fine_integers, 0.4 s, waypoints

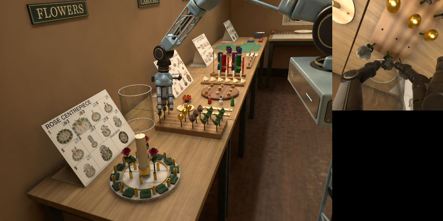R 726 -484 141, 8 3 -100, -32 95 0, 35, tips 0 -30 176, 30 125 157, 0 28 178, -30 124 157. Camera 377 817 692, 23 -88 -41, -97 -22 -7
72641,-48417,14053,-4984,30138,173,3517,0,-3016,17557,3035,12467,15682,0,2831,17772,-3034,12439,15716

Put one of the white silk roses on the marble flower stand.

72646,-48438,15418,-4986,30137,173,1792,0,-2636,17557,3034,11767,16282,0,2337,17701,-3034,11674,16377
